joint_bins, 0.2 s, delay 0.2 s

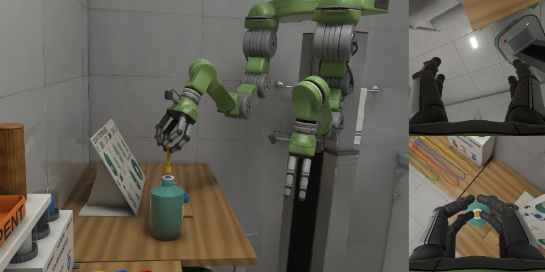R joints -33 5 48 67 141 104 -112, 595 103 1063, 53 21 -82, 35 -94 0, 2, tips 18 -11 145, 18 8 145, -18 12 146, -18 -12 146. L joints 35 -42 63 98 116 156 127, 318 351 986, 8 0 -100, -67 -74 -6, 126, tips 18 74 147, 18 -74 147, -18 -74 147, -18 74 147. Torso joints 800. Base. Camera 991 1092 1308, -46 -87 -20, -89 46 5

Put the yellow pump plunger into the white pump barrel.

128 128 128 128 128 128 128 0 128 121 131 128 137 132 128 138 132 128 119 132 128 128 128 128 128 128 128 255 128 128 128 128 128 128 128 128 128 128 128 128 128 128 128 128
